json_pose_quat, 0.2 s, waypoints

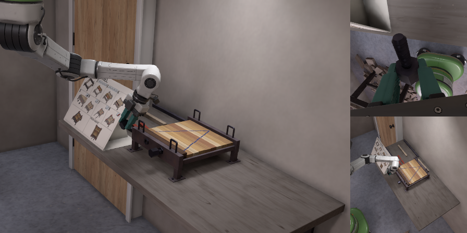R 767 52 179, -26 34 -90, 15 -91 -39, 31. Base. Camera -132 -1337 842, 60 72 -35, 78 -61 8
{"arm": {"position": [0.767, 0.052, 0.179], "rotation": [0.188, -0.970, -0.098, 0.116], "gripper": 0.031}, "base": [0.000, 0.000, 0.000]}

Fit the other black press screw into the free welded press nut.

{"arm": {"position": [0.767, 0.043, 0.178], "rotation": [0.153, -0.964, -0.052, 0.212], "gripper": 0.000}}
